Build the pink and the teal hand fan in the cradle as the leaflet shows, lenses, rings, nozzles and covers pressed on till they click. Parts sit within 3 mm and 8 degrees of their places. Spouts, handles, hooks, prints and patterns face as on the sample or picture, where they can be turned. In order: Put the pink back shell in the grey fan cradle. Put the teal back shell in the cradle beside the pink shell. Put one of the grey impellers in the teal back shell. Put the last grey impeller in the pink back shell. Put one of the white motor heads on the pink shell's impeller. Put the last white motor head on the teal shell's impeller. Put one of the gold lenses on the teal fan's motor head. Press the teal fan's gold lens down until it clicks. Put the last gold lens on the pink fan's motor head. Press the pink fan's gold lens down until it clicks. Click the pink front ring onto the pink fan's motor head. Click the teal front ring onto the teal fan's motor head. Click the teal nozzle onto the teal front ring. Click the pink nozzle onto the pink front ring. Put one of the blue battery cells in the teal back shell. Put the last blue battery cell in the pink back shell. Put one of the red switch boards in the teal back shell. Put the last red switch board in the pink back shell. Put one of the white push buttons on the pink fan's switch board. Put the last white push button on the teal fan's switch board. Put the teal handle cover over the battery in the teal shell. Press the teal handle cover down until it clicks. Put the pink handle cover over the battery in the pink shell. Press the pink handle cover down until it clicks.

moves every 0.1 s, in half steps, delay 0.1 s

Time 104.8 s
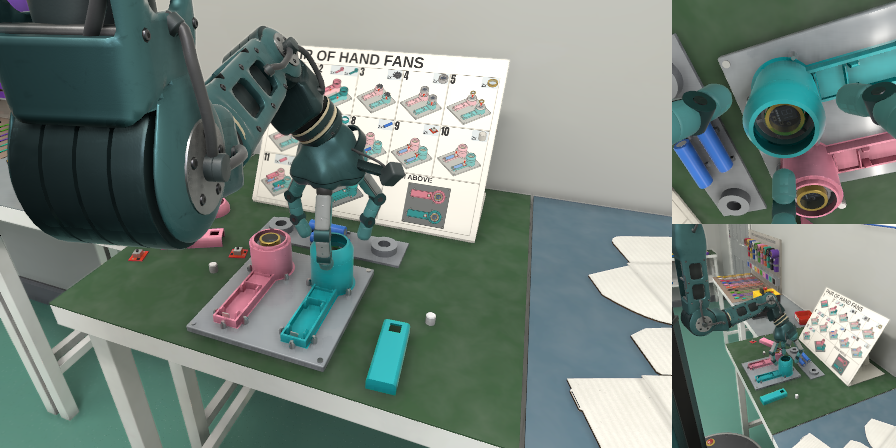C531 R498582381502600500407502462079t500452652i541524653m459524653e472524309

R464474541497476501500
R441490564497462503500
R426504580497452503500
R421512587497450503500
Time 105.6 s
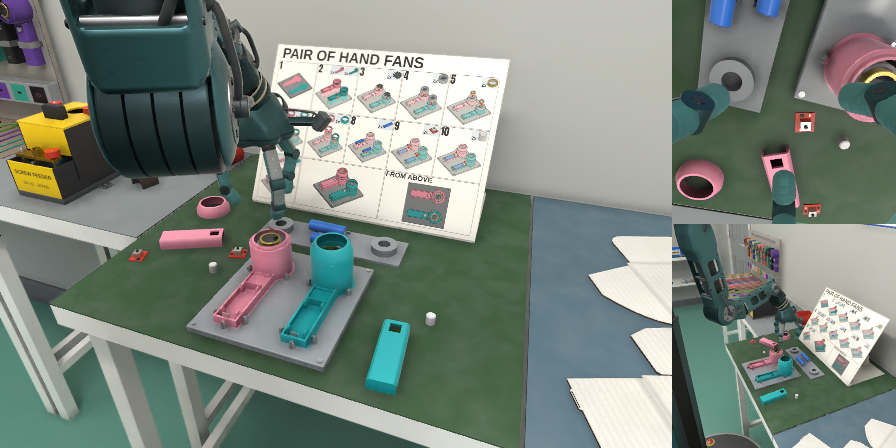C531 R471582411501600497447498415080t500452652i542524653m458524653e471523330

R418524585503448503500
R418526583503450503500
R422526580504450502500
R429526573504456502500
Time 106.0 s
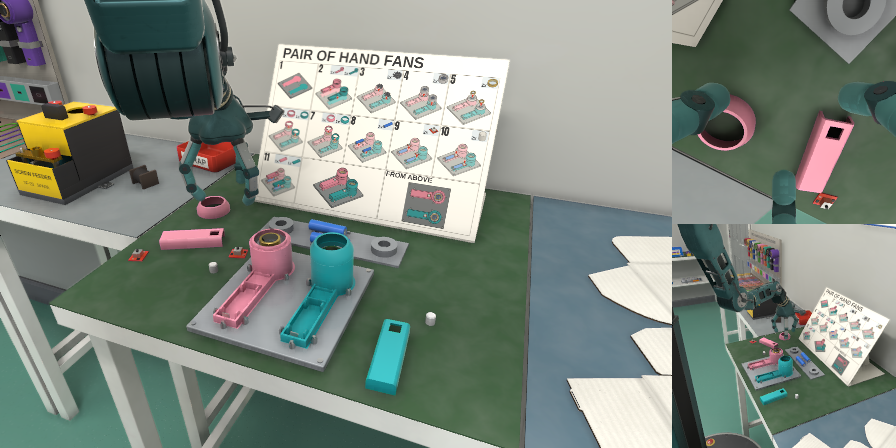C531 R452587429501600498483498401080t500452652i542524653m458524653e465518347

R452524549504470502500
R478520523504484502500
R493512508
hold
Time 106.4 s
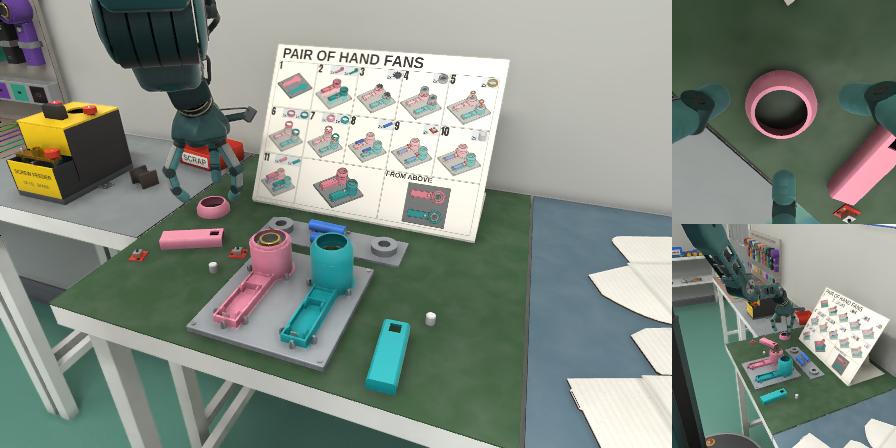C531 R443592438501600500503500400080t500452652i542524653m458524653e460511361

hold
hold
R499514502t500503500i498499500m503499500
R497524501t500505500i496497500m504497500
